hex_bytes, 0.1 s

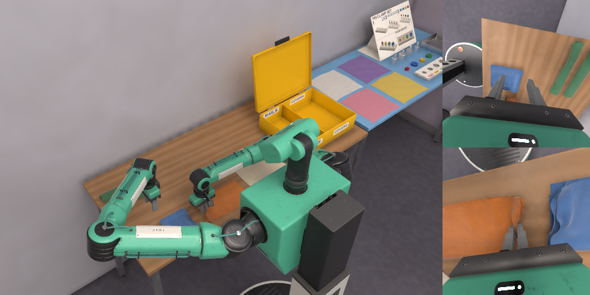R -99 1506 1237, 4 100 3, -79 5 -61, 6. L -302 1324 1121, 0 100 1, -61 -1 80, 49. Base. Camera 1519, -1 67 74, 100 1 0

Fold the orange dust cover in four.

800800800800800800F0B8008008008008008008EC800800800
